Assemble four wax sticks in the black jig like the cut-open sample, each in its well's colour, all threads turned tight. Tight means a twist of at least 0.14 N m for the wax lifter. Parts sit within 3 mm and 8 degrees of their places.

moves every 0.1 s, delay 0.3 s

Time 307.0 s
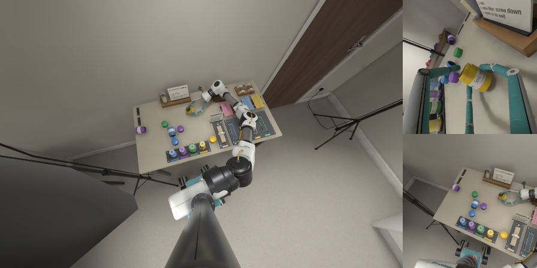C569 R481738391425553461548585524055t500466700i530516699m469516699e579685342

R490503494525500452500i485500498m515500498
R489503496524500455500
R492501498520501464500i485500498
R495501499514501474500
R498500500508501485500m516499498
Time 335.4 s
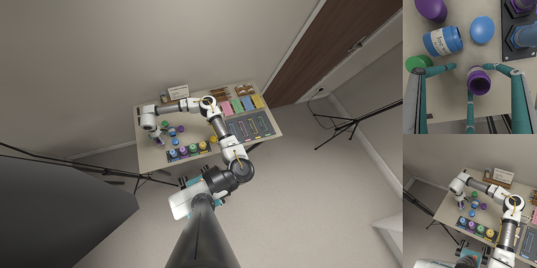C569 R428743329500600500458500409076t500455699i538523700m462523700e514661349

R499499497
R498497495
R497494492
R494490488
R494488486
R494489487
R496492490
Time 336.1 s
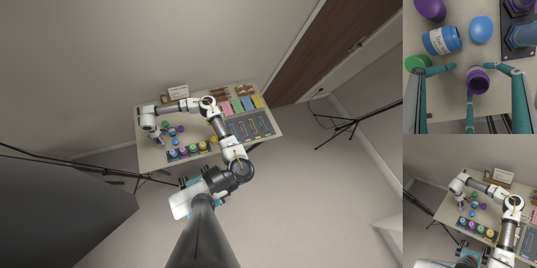C569 R428742328500600500458500409077t500455699i539523700m461523699e514661349

R497495493
hold
hold
hold
hold
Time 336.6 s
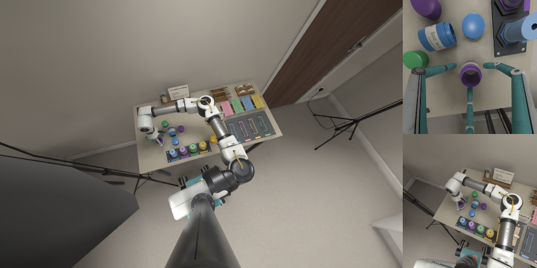C569 R426739324500600500458500409077t500455699i539523700m461523699e511659348

Rt500505500i496497500m504497500
hold
Rt500505500i496497500m504497500
Rt500505500i496497500m504498500
Rt500505500i495498500m504498500
Rt500505500i495498500m504498500
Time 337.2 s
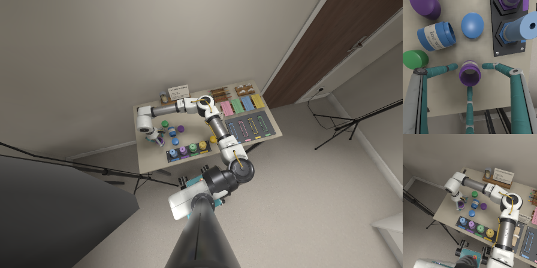C569 R426739324500600500458500409069t500459699i536520700m464520699e511659348

Rt500505500i495498500m504498500
Rt500505500i495497500m504498500
Rt500505500i495497500m504498500
Rt500505500i495497500m504497500
Rt500501500i499499500m501500500
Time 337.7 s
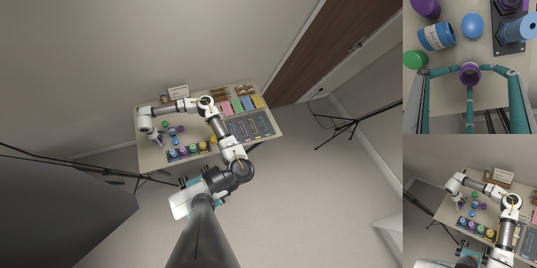C569 R426739324500600500458500409053t500468699i528517700m470517699e511659348

Rt500514496i482489494m518490495
Rt500528490i464479485m536479486
Rt500539485i452471476m548472477
R501495498500497500500t500537486
R503488497500491500500t500535487m547471477
R510477495501480500500m547470477
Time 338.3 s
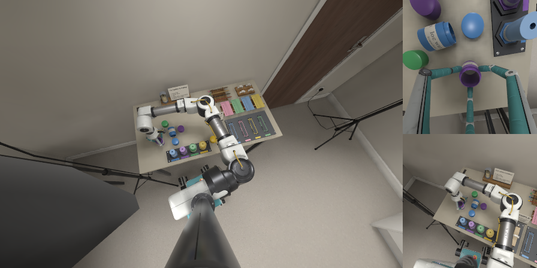C569 R426739324500600500458500409047t500472698i525516699m473517699e511659348

R519468491501468500500
R530459486500456500500
R541452482500446500500
R549450479500439500500
R555452477500436499500e541473510
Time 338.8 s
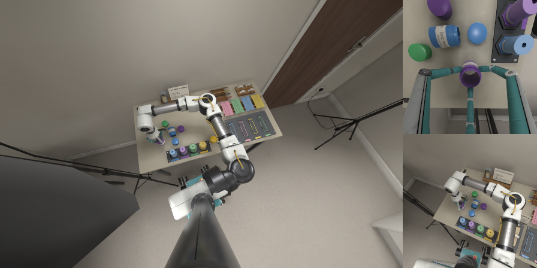C569 R430732322500600501481501402046t500473698i525516699m473517699e514656349

R560460474500434499500
R565473472500433499500
R564486472500438499500
R556497476500447499500
R543504481500458499500
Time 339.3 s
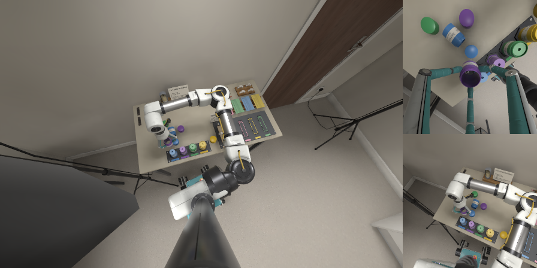C569 R451713314499600501562501422046t500473698i525516699m473517699e528646354

R528509487500469499500
R515511492500480499500
R507510495500489499500
R502507497
R500504498
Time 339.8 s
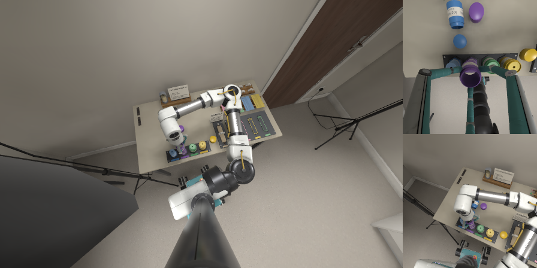C569 R470714306499600500598501478046t500473698i525516699m473517699e543647355

hold
hold
hold
R499500499499500499500
R497501500499500497500
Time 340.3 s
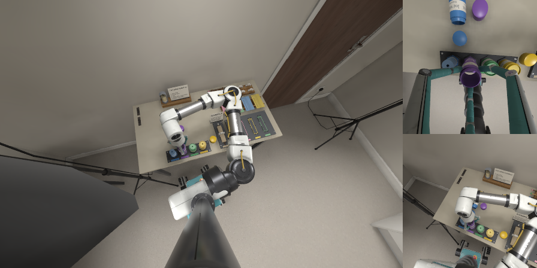C569 R471716306499600500598501482046t500473698i525516699m473517699e544648355

R496502501498500495500t500534489i453472477m547469477
R496504501
R497505500
R499506499
R500506498
R500506498
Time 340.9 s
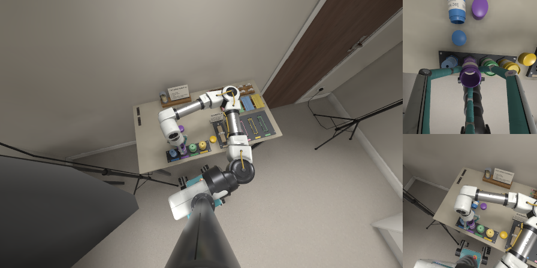C569 R470717306503600499598497482046t500472698i524516699m473516699e542649355

R499505499
R499503499
hold
hold
hold
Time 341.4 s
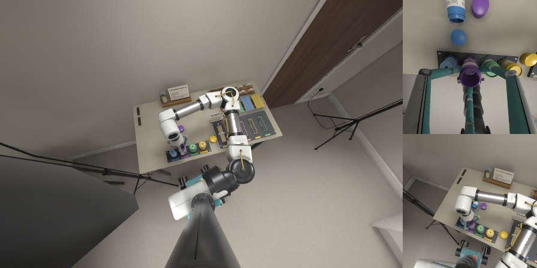C569 R470720306504600498598496482046t500472698i524516699m473516699e541651355

R500504498i455471477m548471476
R500509498
R500516499
R500520499
R499524499
R499524499
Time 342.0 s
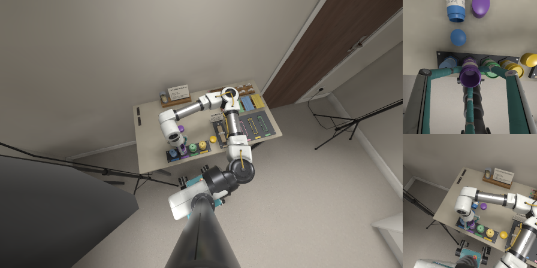C569 R470721306504600498598496482046t500472698i525516699m473516699e541652355

R499522499
R500519499i454472477m546471477
R500514499
R500511499
R500509499
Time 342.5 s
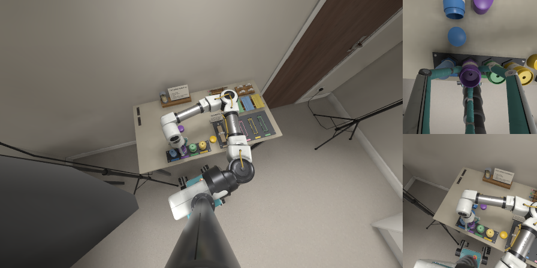C569 R470731306504600498598496482046t500472698i525515699m473517699e542657355

R499509499
R499509499
R499510499
R500510499
R500509499
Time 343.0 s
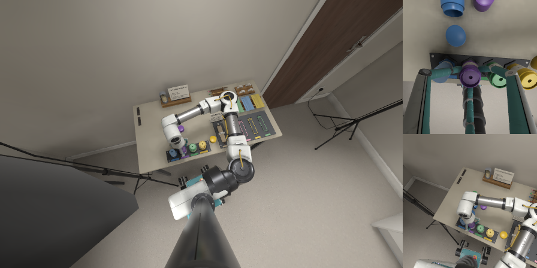C569 R470734306504600498598496482046t500472698i524516699m473516698e542659355

Rt500536487m547472479
hold
R499504500e502498500
R499500500
R499499499
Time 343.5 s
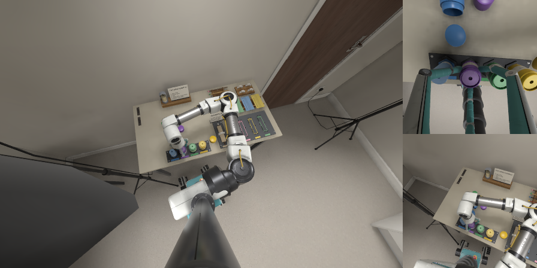C569 R470735307504600498598496482046t500473698i524516699m473517698e541660355

R499498499
R500498499
hold
hold
hold
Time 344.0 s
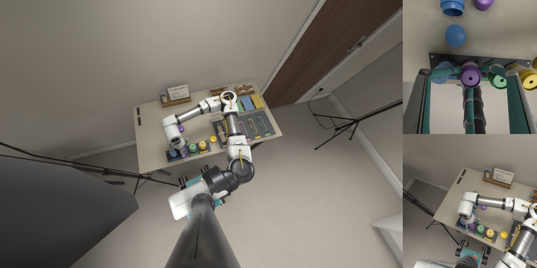C569 R470735306504600498598496482046t500473698i524516699m473518699e541658355

R499498499
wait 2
Rt500518495i476485492m525485492
Rt500499500i500500501m500500501
Ri501500500m499500500
Rt500499500i501500500m499501500
Rt500499500i501500499m499500499
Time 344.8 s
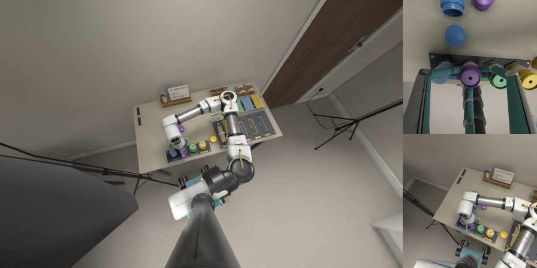C569 R470734306504600498598496482047t500472698i525517699m473518699e542658355

Rt500498500i501501500m499501500
Rt500490501i509504500m493503500
Rt500486501i512505500m489505500
Ri510504500m492503500
Rt500494501
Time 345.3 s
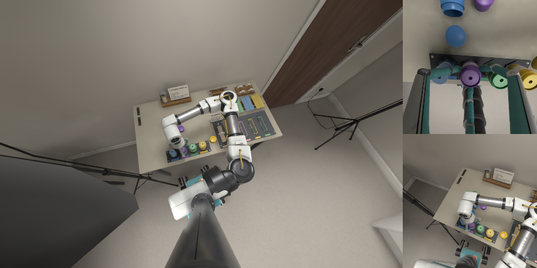C569 R470734306504600498598496482053t500470698i527518699m470519699e542658355

hold
hold
R500495498
R500487498
R500476499499494499500
R499466499498484497500
